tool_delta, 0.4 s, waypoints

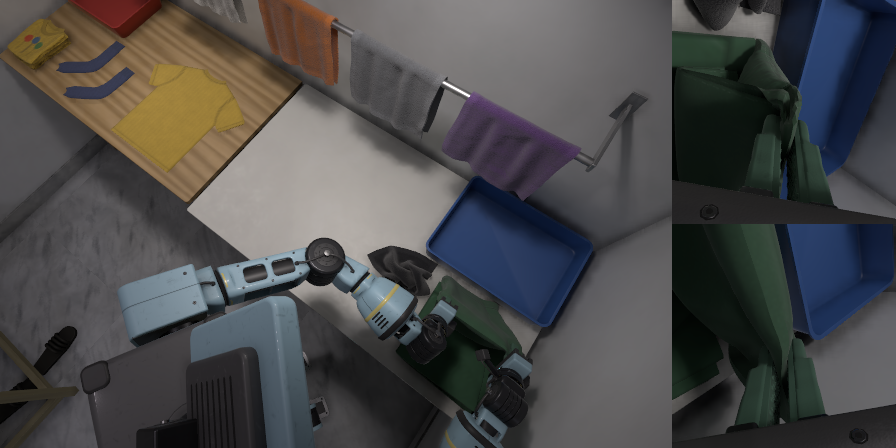R 419 1089 39, 43 70 57, 43 -71 55, 8. L 257 1089 166, 43 70 56, 43 -71 56, 7. Base. Camera 1267, -4 94 35, 100 5 0

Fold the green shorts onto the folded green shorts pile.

R499499500500499500498 L500500500499500501498 B500500500
